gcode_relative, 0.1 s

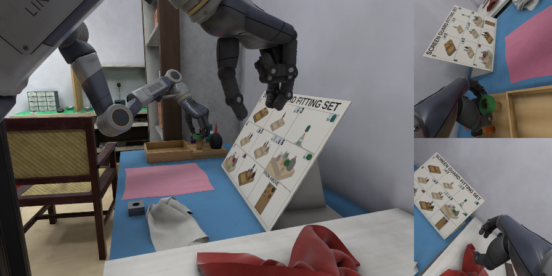R 418 -400 274, 20 4 -98, 96 18 20, 40, tips 15 19 124, 24 74 125, 6 74 125, -10 40 66, -21 39 59. L 505 252 93, 21 11 -97, -50 87 -1, 39, tips 16 -21 124, 24 -76 125, 7 -74 125, -10 -43 56, -22 -42 50. Base. Camera 250 -722 310, 28 93 -23, 96 -28 0

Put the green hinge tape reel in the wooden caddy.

T1 G91 G1 X0.0 Y0.0 Z0.0 A0.0 B0.0 C0.0 S40.0
T2 G91 G1 X0.0 Y-0.1 Z-2.5 A0.0 B0.0 C0.0 S23.6
